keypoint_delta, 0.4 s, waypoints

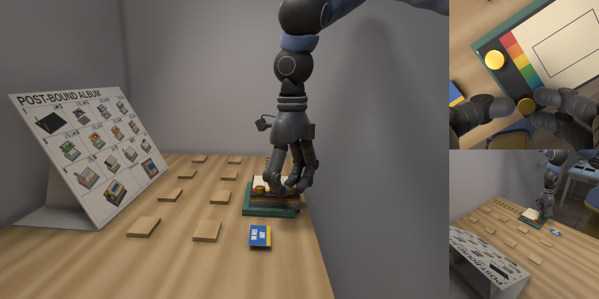R 138 245 623, 1 100 0, 69 -1 72, 20, tips 0 -22 159, 15 20 160, -15 20 160. Base. Camera 295, 0 23 97, 100 1 0

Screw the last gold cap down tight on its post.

R502500499528500484471501515t500500500i500501500m500500500 B500500500
